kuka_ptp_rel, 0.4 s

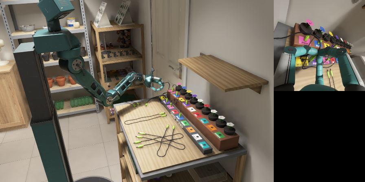R joints -30 27 86 -21 -48 116, 679 177 143, 82 -46 -35, -42 -89 19, 2, tips 0 -15 136, 4 2 138, -7 4 138. Torso joints 674. Base. Camera 115 -1185 808, 23 87 -43, 96 -28 -5

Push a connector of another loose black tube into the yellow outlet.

PTP_REL {A1 0.53, A2 -3.73, A3 -8.79, A4 -11.21, A5 19.78, A6 4.46}
GRIP(0.0)
SET_index({index_x 1.9, index_y 0.9, index_z 2.0})
SET_middle({middle_x -2.0, middle_y 1.0, middle_z 2.0})
